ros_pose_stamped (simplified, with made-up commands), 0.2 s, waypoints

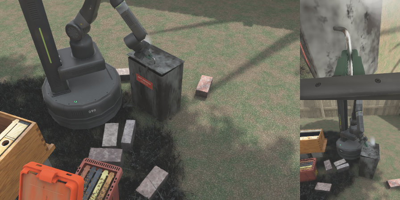R 441 -234 473, 58 20 -79, 73 29 62, 8. Camera -117 -1586 1471, 27 67 -69, 92 -40 -2
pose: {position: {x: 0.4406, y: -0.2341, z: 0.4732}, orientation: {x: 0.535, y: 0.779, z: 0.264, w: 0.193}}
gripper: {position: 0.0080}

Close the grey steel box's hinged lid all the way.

pose: {position: {x: 0.4379, y: -0.2361, z: 0.4672}, orientation: {x: 0.527, y: 0.778, z: 0.281, w: 0.195}}
gripper: {position: 0.0064}
